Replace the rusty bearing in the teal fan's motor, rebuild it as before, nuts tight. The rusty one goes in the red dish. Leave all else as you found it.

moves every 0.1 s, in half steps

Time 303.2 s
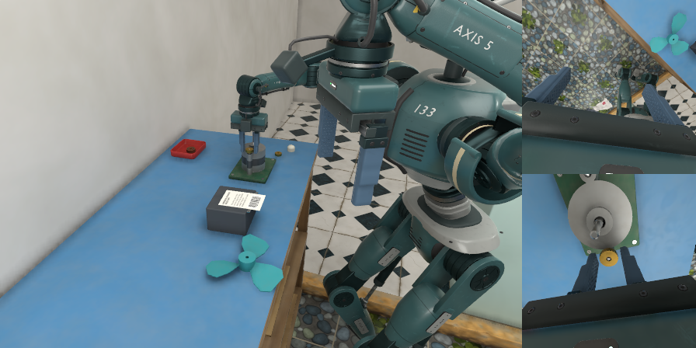C530 R489635526500600500599500486035e543584578 L525559351500600500480500598110e592536345

R500500500500378500500e503494503
R500500500500376500500
R500500500500376500500
R500500500500378500500
R500500500500378500500
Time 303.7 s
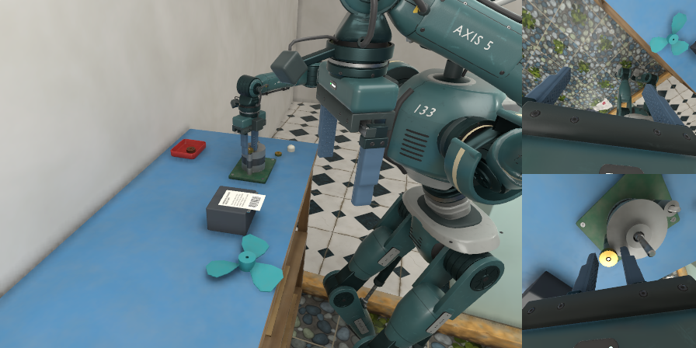C530 R489635526500600500556500583035e543583578 L525559351500600500480500598110e592536345

R500500500500378500500
R500500500500384500465
R500500500500424500500e501496502
R500500500500476500500
R500500500500542500500
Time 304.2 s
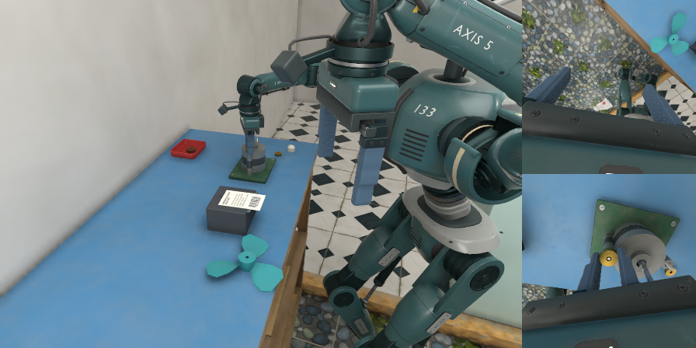C530 R489635526499600500482500598025e543583579 L525559351500600500480500598110e592536345

R500500500500594500500
R500500500500618500500
R500500500500622500500e501498502
R500500500500624500500
R500500500500624500500
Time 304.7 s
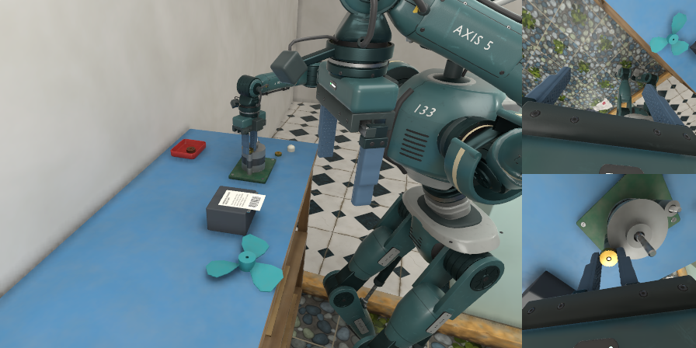C530 R489635526499600500573501569024e543583578 L525559351500600500480500598110e592536345

R500500500500622500500
R501500502500622500500
R501500502500624500500e501496502
R501500502500624500500
R501500502500624500500
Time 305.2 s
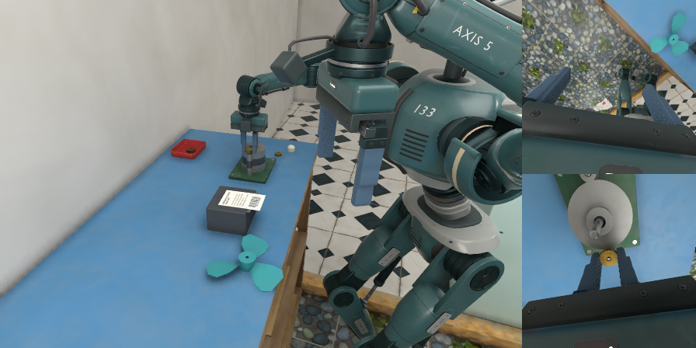C530 R489635526499600500594500465024e543583578 L525559351500600500480500598110e592536345

R501500502500624500500
R501500502500622500500
R501500502500622500500e501496502
R501500502500624500500
R501500502500624500500
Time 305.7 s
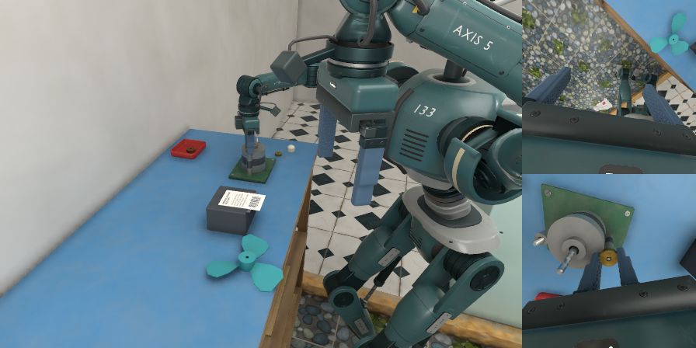C530 R488635526499600500521500402024e543583578 L525559351500600500480500598110e592536345

R503500500500624500500
R503500500500622500500
R503500500500622500500
R502500499500624500500e501498502
R502500499500624500500
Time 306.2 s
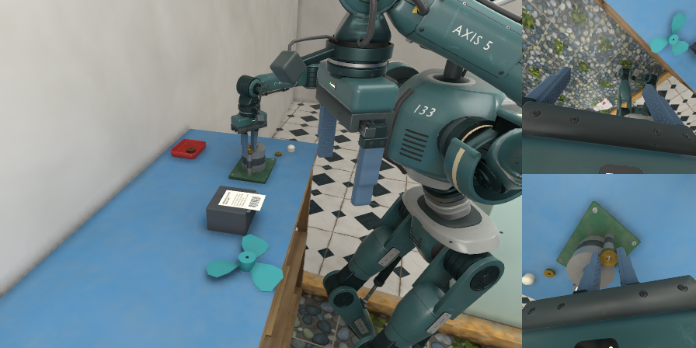C530 R489635526500600500414500448024e543584578 L525559351500600500480500598110e592536345

R502500499500624500500
R502500499500622500500
R502500499500614500500e501496502
R500500500500574500500
hold
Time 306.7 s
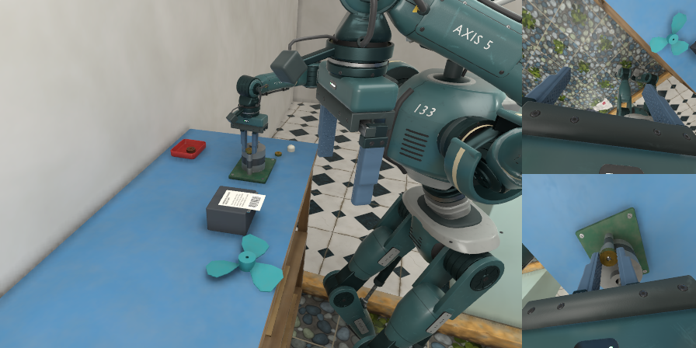C530 R489635526500600500409500542024e543584578 L525559351500600500480500598110e592536345

hold
R500500500500500500500
R500500500500492500511
R500500500500450500500
R500500500500406500500
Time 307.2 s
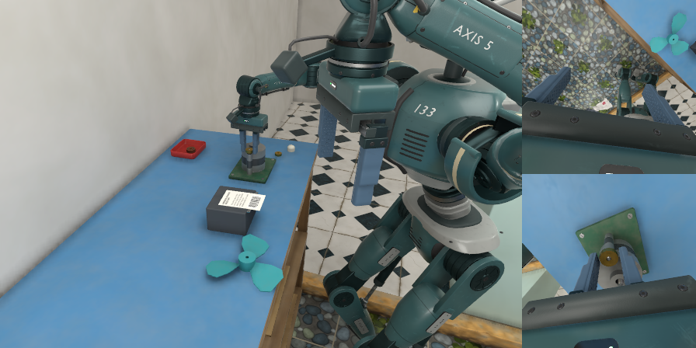C530 R489635526500600500408500539031e543584578 L525559351500600500480500598110e592536345

R500500500500384500500
R500500500498378501500
R500500500498378501500
R500500500500378500500e501496502
R500500500501378502500
